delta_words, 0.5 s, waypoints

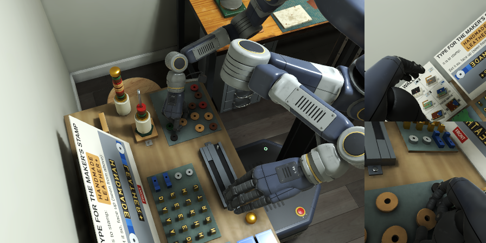R 5 1198 744, 25 96 -10, -37 0 -93, 17, tips 17 24 107, 17 68 108, 7 44 65, -9 41 58, -21 40 52. L 153 761 301, -25 97 -5, 95 26 18, 96, tips 15 12 123, 21 -106 124, 4 -106 125, -13 -107 122, -28 -104 102. Base. Camera 2022, 0 85 53, 100 0 0

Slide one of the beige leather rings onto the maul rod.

R left 27 up 68 away 1 cw 15 close 14t499502499i501495498m500500499r499502499l500501499 L right 0 B500500500
